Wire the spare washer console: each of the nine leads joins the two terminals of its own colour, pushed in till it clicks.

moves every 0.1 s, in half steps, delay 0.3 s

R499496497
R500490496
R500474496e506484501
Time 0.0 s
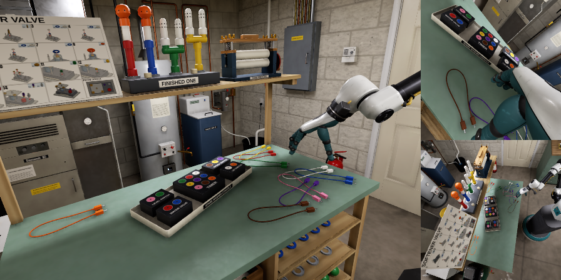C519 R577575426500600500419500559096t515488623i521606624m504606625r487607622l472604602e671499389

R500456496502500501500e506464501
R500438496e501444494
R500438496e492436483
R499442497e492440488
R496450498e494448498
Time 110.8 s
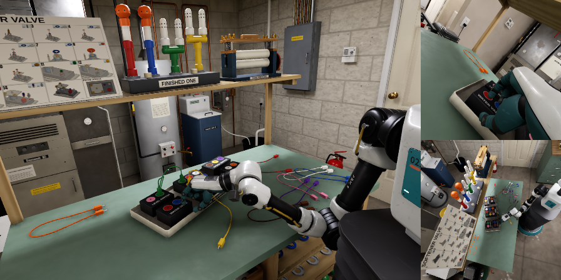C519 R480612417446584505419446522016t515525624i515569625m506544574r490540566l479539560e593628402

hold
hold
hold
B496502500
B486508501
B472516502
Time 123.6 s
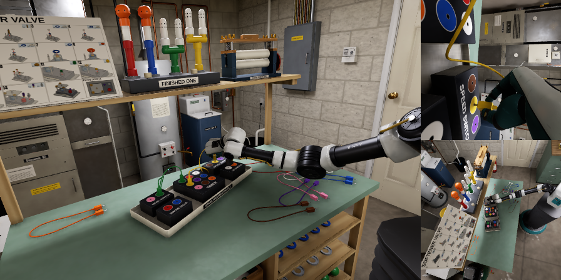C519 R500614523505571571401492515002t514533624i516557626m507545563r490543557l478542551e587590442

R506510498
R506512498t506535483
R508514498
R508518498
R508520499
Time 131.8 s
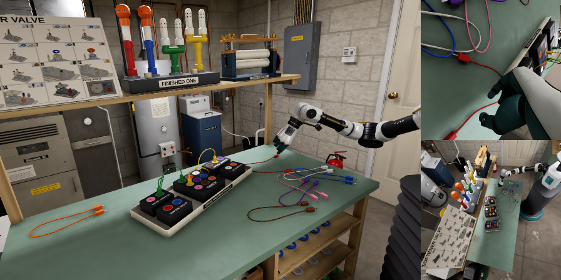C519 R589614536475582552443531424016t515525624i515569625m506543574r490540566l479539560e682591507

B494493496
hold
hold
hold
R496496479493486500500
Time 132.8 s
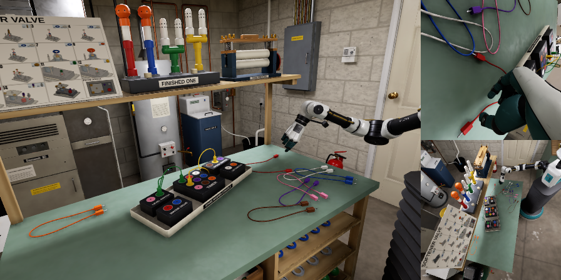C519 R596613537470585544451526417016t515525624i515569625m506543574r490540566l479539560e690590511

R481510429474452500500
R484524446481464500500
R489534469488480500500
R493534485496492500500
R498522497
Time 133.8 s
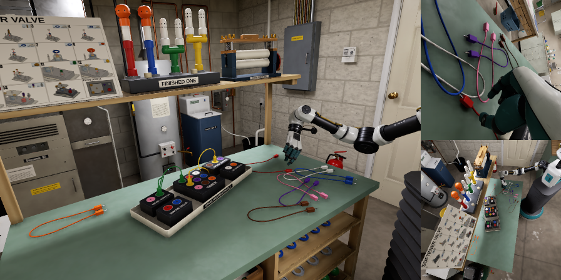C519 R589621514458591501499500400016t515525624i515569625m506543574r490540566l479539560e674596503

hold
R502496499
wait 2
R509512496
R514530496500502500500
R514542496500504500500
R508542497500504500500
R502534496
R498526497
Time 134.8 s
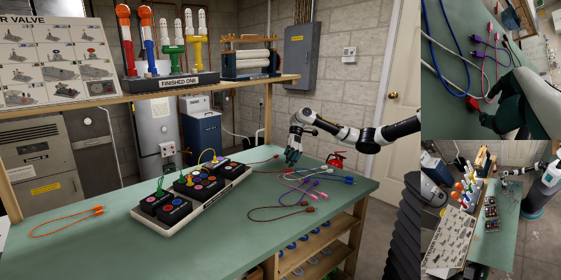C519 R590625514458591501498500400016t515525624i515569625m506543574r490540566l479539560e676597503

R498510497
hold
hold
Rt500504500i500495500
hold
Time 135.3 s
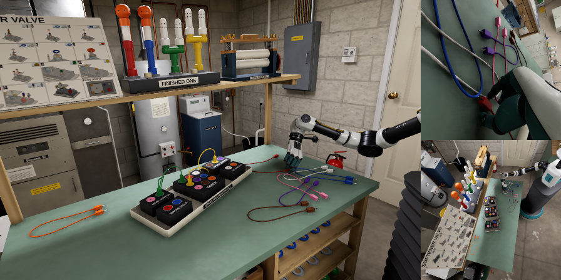C519 R590632513458591502496500400016t515525624i515569625m506543574r490540566l479539560e677600501

Rt500504500i500495500
Rt500504500i500495500
Rt500504500i501495500
Rt500504500i501494500
Rt500504500i501494500
Rt499504500i500494500
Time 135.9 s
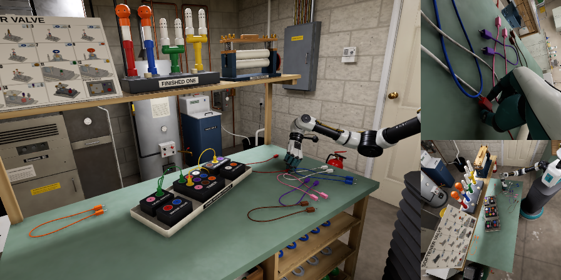C519 R591632513458591502496500400007t515530624i515563626m506543574r490540566l479539560e677600501

Rt500502500i500496499
Rt500505499i501493498m500500498r500500498l500500498
Rt500506499i501492498m500500497r500500497
Rm500500497l500500498
Rt501506498m500500497r500501498l500501498
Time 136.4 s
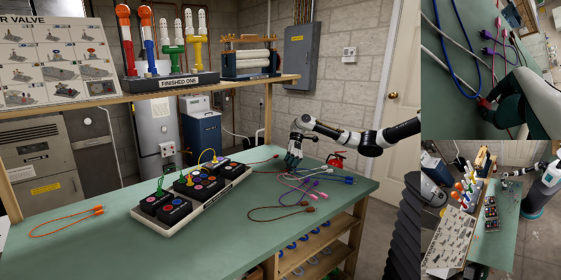C519 R591632513458591502496500400003t515532625i516559626m506543574r490540566l479539560e677600501

hold
hold
R501482497
R503464493499504498500
R511448481497510495500
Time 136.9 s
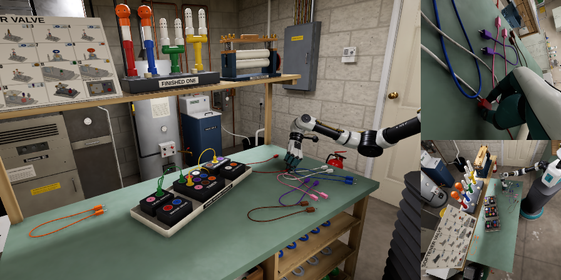C519 R591632513458591502496500400003t515533625i516558627m506544570r490541563l479540556e677600501

R521446463492520488500
R533454441490532480500
R543466422485542474500
R550480411482548471500
R552490407479552468500
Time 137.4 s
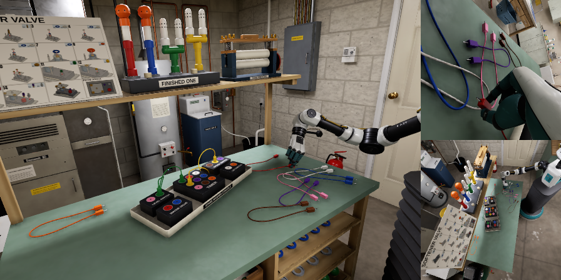C519 R593623509463593502487497401003t515533625i516557627m506544570r490541563l479540556e681598504

R554500406478554466500
R554510403480556465500
R556522402480556465500
R554530403477556465500
R545536419472548464500
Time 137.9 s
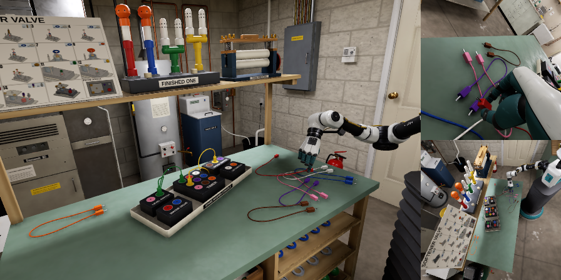C519 R608621485492600497442493419003t515533625i516557627m506544570r490541563l479540556e700597507

R535536440469536463500
R519534466462522463500
R505528490456510464500
R495520503451504468500
R494512506452502469500
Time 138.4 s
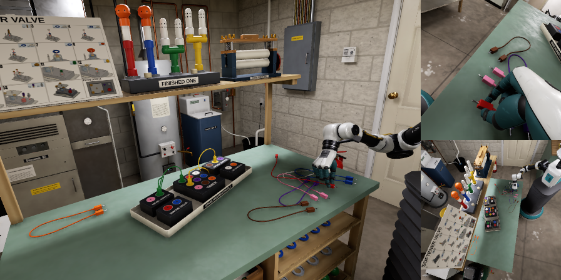C519 R619629467515596475417499444003t515533625i516557626m506544570r490541563l479540556e707604500

R495506503458500475500
R497506502466500481500
R500508500480498487500
hold
hold
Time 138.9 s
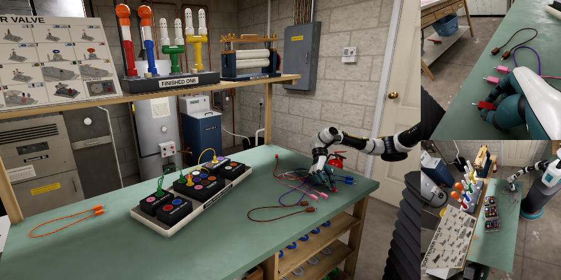C519 R619632467535574442415499447003t515532625i516557626m506543570r490541562l480540555e701606499

hold
R504512495496500493500t501511498i502489497m500500499r499500499l499500501
Rt501516496i503485495m500500498r499501497l499501500
Rt501518494i503482493m500500497r500500497l499501499
Rt501518494m500500497l499501498
Rm500500497r500501497
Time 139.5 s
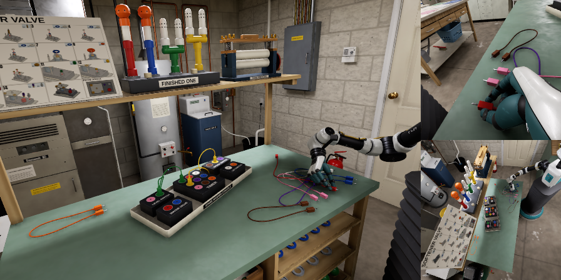C519 R619631467536571439415498447003t515532625i516557626m506543569r490541562l480540555e699607499

R505512497m500500497l499501499
hold
hold
R505494497m500501498r499501498l499501500
R502474496498500497500
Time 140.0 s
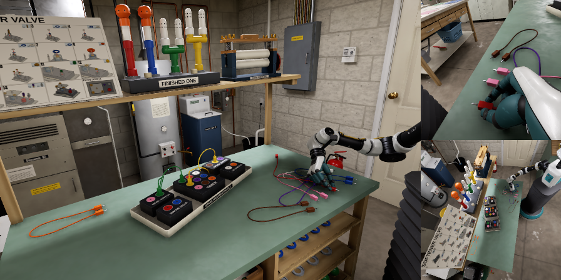C519 R618631467537570439415498447002t515533625i516556626m506544565r490542558l479541551e698607498

R491442494498500508500
R476414489502500522500
R458392482506500539500
R444380476508498552500
R438374474510498560500
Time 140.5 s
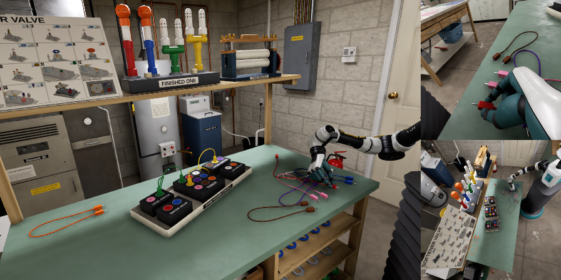C519 R618627467536570439415497447002t515533625i516556626m506545563r490543556l478542551e699605501

R436374475511500562500
R436376475512500563500
R438378474512502563500
R437378472512502563500
R435378473512504563500
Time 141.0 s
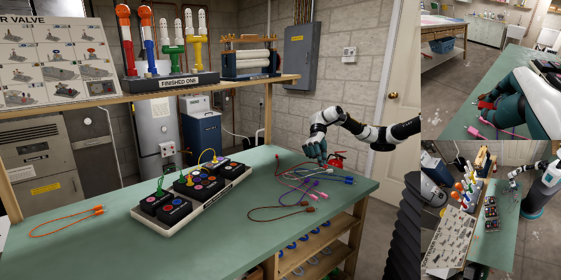C519 R604599462504583445424467444002t515533625i516556626m506545563r490543556l478542551e693597507

R435380473512504563500
R435382473514506562500
R437384472514506562500
R435384473514508562500
R435382473514508562500
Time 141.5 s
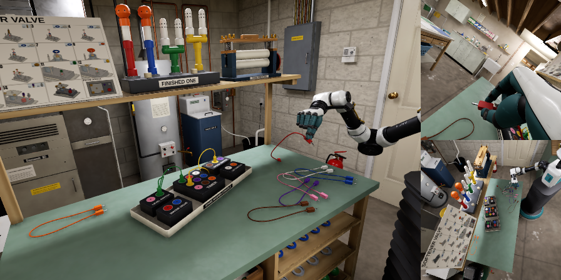C519 R586569457458579455449438440002t515533625i516556626m506545563r490543556l478542551e676599502

R435384473513510561500
R437384472513512561500
R438390474514512558500
R446404475511512550500
R458426482508510538500
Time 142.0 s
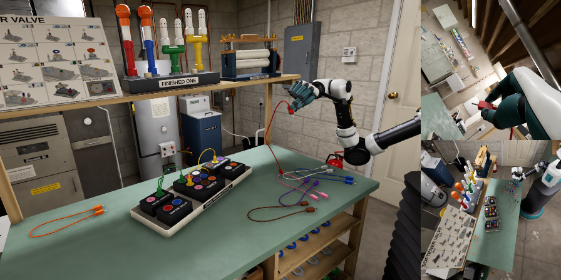C519 R568540452421551466481427434002t515533625i516556626m506545563r490543556l478542551e649600482

R476456489505506523500
hold
hold
R503496498498500501500
hold
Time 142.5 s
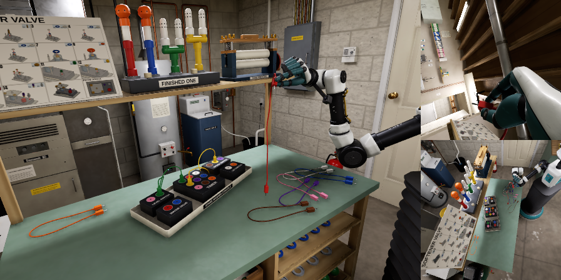C519 R555519448405521477502430429002t515533625i516556626m506545563r490543556l478542551e634594466

hold
R501498494
hold
B502501501
B507505503
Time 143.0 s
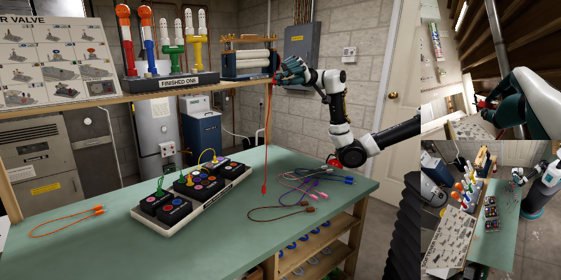C519 R555518448405520477503429429002t515533625i516556626m506545563r490543556l478542551e634594466

B514510506
B520515509
B526519512
B531523514
B536526516
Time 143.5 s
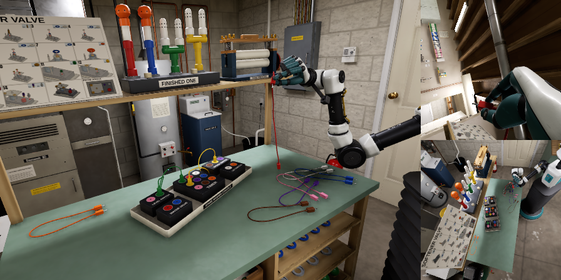C519 R551518445405520475504429429002t515533625i516556626m506545563r490543556l478542551e627594462

B540530518
B543532519
B546534520
B548536522
B549537523
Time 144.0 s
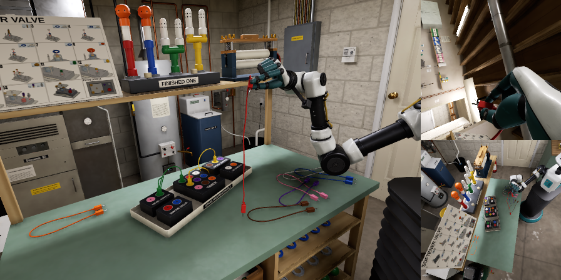C519 R530518429407520471507429430002t515533625i516556626m506545563r490543556l478542551e608594452

B550537523
B550537522
B548536521
B547535521
B544533520
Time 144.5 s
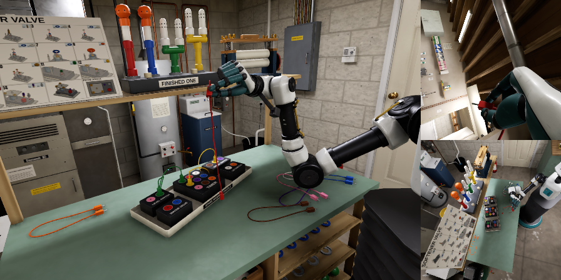C519 R500519403409520464512429430002t515533625i516556626m506545563r490543556l478542551e576594432

B541530519
B536527517
B532524514
B527520512
B522515510
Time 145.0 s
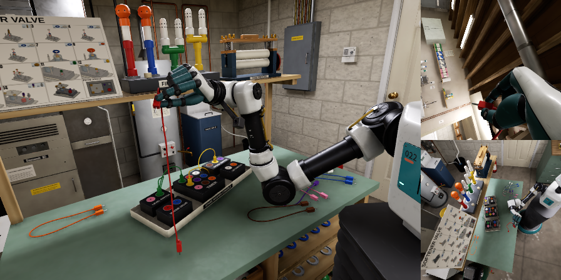C519 R471519373412520456518429431002t515533625i516556626m506545563r490543556l478542551e542594408

B515511507
B510507504
hold
hold
hold
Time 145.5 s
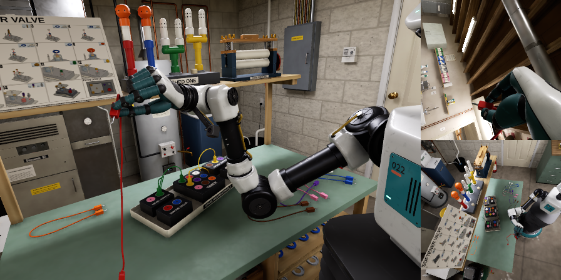C519 R459519360414520453520429432002t515533625i516556626m506545563r490543556l478542551e531594399

hold
hold
hold
hold
hold
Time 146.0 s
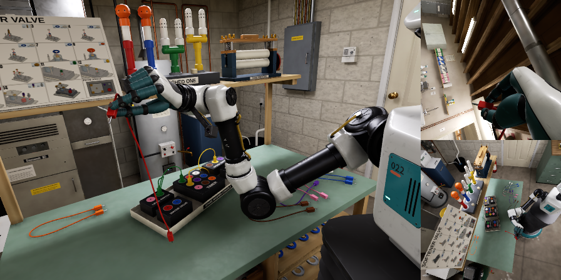C519 R458518360414520453521429432002t515533625i516556626m506545563r490543556l478542551e530594397

R504496499
hold
R505502496
R511510494500502500500
R515516493
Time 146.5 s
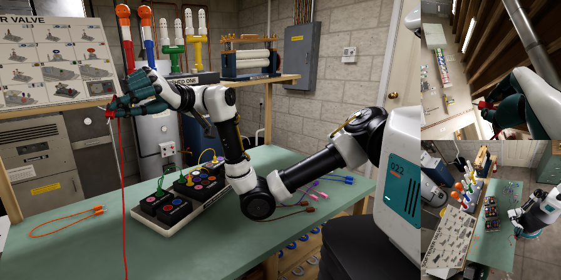C519 R458518359414520453520429432002t515533625i516556626m506545563r490543556l478542551e530594397

R515518493
R511516496
R508514498
R503510497
R503508497
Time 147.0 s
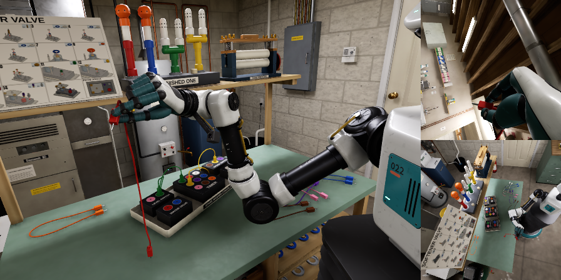C519 R460522359414520454520429432002t515533625i516556626m506545563r490543556l478542551e532597396

R503508497
R503508497
R501506497
R501506497
R503508501501502497500
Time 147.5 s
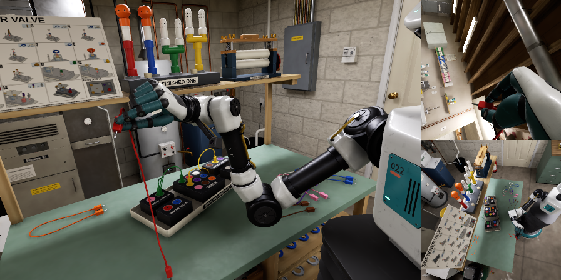C519 R460525359414520454520429432002t515533625i516556626m506545563r490543556l478542551e534600396

R502510508505502496500
R502512520510502492500
R502514537515504489500
R500514552520506485500
R501514561524508482500
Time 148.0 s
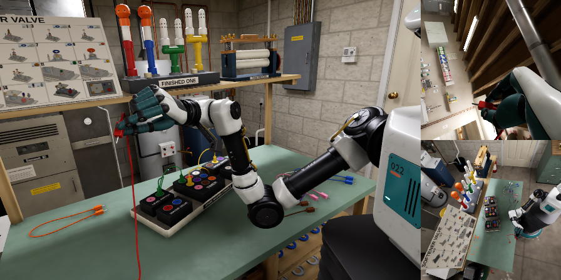C519 R460528359414522455518430431002t515533625i516556626m506545563r490543556l478542551e535601397

R501516567525510481500
R500520571526514483500
R499528580532518488500
R501538592541522495500
R500548603546524500500
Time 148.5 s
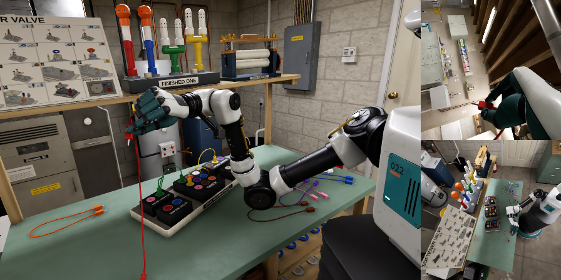C519 R460533373415540464506441420002t515533625i516556626m506545563r490543556l478542551e535596413

R499554608549524503500
R499560606547524502500
R499570601542526499500
R499580593536526495500
R497586589530526490500
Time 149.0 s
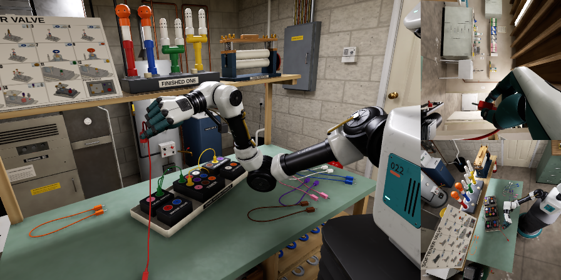C519 R459546401413550499486474404002t515533625i516556626m506545563r490543556l478542551e545592434

R497594583523526488500
R500598571516522491500
R506602551508516491500
R512606525496508495500
R516608505486502496500
